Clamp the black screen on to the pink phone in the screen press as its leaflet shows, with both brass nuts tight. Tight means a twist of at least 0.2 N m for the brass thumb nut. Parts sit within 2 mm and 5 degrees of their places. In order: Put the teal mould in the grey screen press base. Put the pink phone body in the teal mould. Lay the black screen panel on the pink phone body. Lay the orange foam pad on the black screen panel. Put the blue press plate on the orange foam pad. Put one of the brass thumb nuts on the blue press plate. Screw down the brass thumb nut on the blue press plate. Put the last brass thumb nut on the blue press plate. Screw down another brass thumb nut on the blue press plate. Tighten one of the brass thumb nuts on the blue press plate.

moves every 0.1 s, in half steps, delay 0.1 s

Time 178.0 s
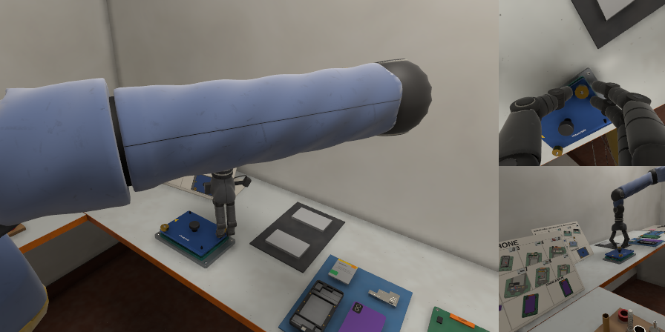C528 R482659451500600500536500407032t500472676i515527678m485526678e551536378

R496506498500412500500e499492502
R496500498500448500500
R496498498500482500500
Rt500500501
R498498499
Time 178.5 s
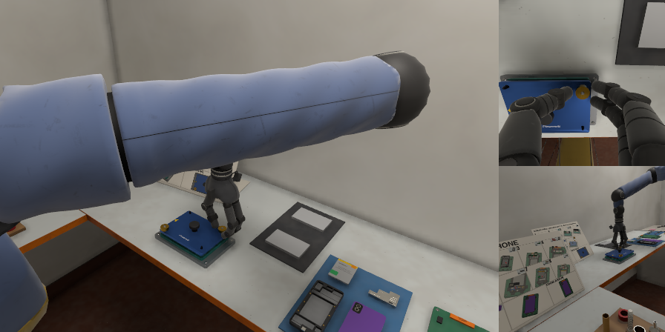C528 R482660451500600500577500436032t500472676i515527678m485526678e551533379

Rt500503501i500494500m500496501
Rt500505500m500496500
Rt500505500m500495500
Rt500506500i500494500m500494500
Rt500505500i500494500m500495500
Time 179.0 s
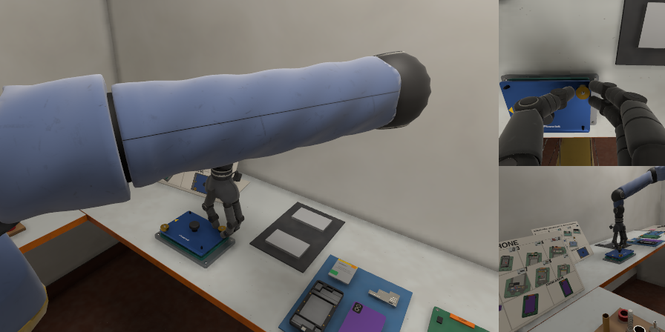C528 R482659451500600501576501436023t500477677i515521678m485522678e551533379

Rt500505500i500494500m500495500
Rt500501500i500499500m500494500
Ri500499499m500495500
R498500499500508500500m500498500
R498500499500544500500t500507498i500494498m500497498
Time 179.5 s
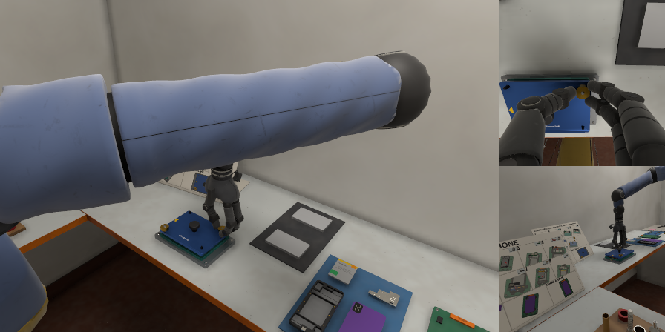C528 R482659451500600501576501435016t500479677i515519679m485516679e551533379

R500500500499580497500t500511496i500491497m500494497
R500500500499596497500t500514495i500489497m500491496
R500500500500598500500e502514494
R501498498500598500500
R501498498501598498500
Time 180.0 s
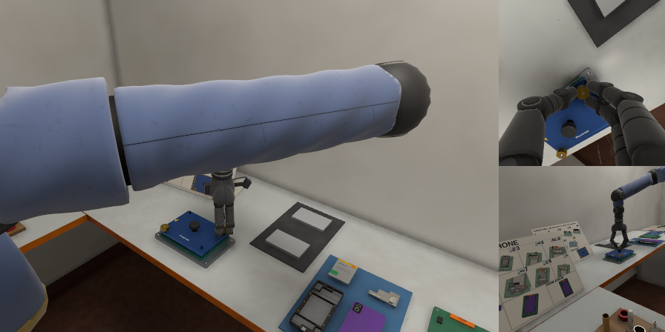C528 R482659452499600501513501401013t500480677i515517678m485516678e551536378

R501498498501598498500i500491497
R501498498498600499500e504514495
R501498498500600500500
R499498497501598498500
R500498496501598498500e504514495
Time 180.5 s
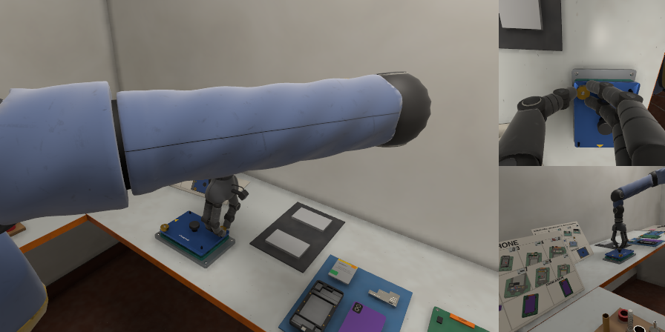C528 R483660452500600501430500428013t500480677i515516678m485516678e552540377

R500498496500598500500
R499498497500598500500
R500498496500598500500e502516494
R498498495500598500500
R497498497500598500500
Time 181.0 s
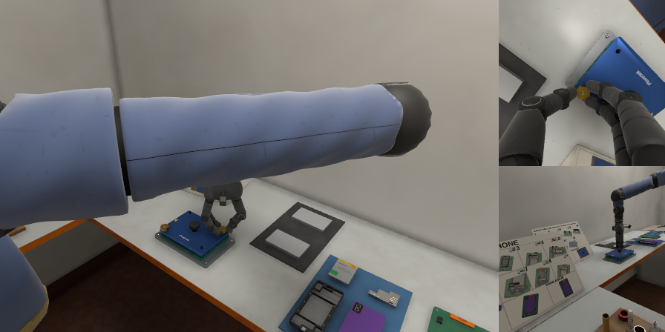C528 R483660451500600501400500509013t500480677i515516678m485516678e552544376

R497498497500598500500e502512494
R497498497501598498500
R497498497501598498500
R497498497500596500500
R495498496500594500500e498504499
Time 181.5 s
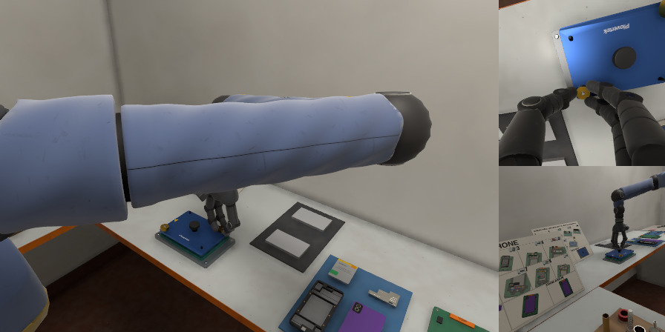C528 R483660451500600501445499584013t500480677i515516678m485516678e553547374

R494498498500594500500e497476507
R496498500500594500500
R496498498500596500500e500500500
R496498498501590498500t500509497i500493498m500493498
R496498500501558498500t500503499i500498499m500498499
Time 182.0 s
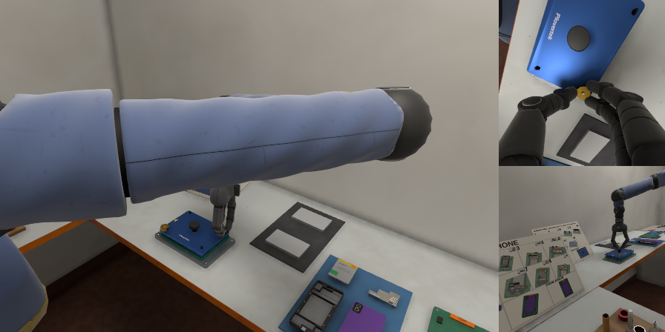C528 R482660451500600500529500596013t500481677i515517678m485516678e553545375

R496498500500522500500t500499500i500501500m500501500
Rt500498500i500502500m500502500
Rt500497500i500503500m500503500
R498500499t500496500i500504500m500504500
Rt500491500i500510500m500509500
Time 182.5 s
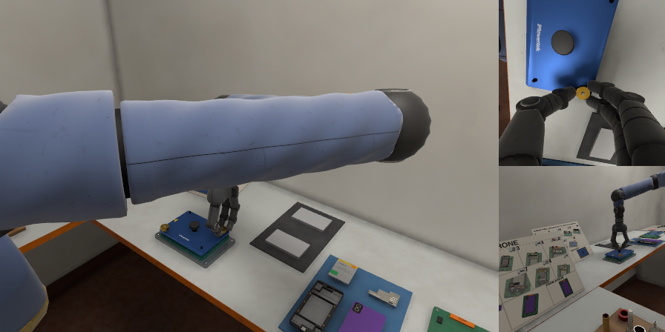C528 R482659451500600500545500589018t500478677i515519678m485519678e553546375

Rt500491500i500511500
Rt500491500i500510500m500507500
Ri500507500m500502500
R496498498500494500500i500499500
R496494498500460500500i500497500
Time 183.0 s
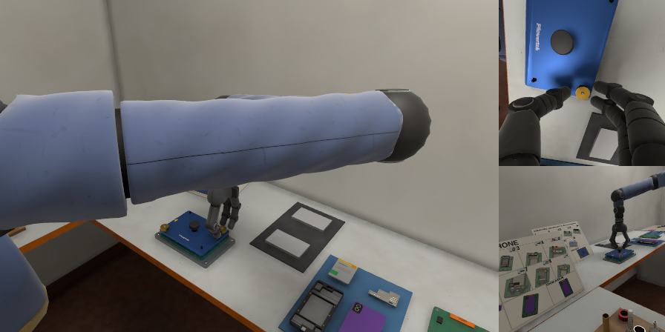C528 R482660451500600500544500590038t500469676i515531678m485527678e553546375

R498490499500422500500t500499500i500496500
R500490500500404500500t500503500e499484502
R500490500500404500500t500504500e500478500
R498492499500404500500t500504500
R499496497500404500500
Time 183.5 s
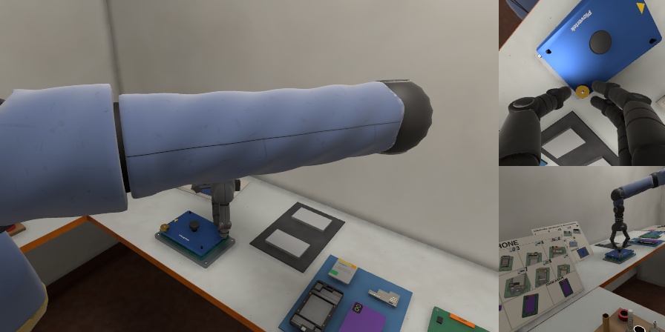C528 R483658451500600500474500596034t500470676i515527678m485527678e552542376

R500496500500404500500e503490499
R499496502500404500500
R497496501500404500500
R496496500500404500500e499488502
R496498498500402500500
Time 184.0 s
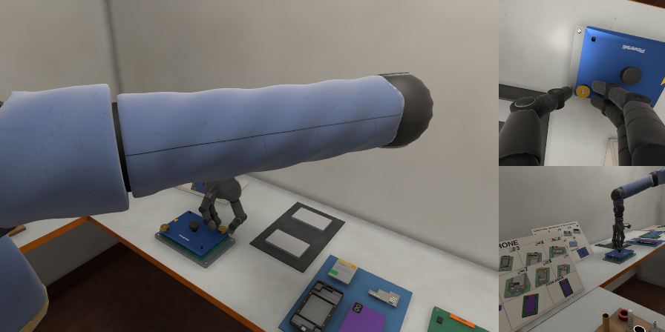C528 R483658451500600500408500540032t500472676i515527678m485527678e552540376

R498498499500402500500
R497498501500402500500e499486502
R497496501500400500500
R496496500500400500500
R496496500500400500500e499488502
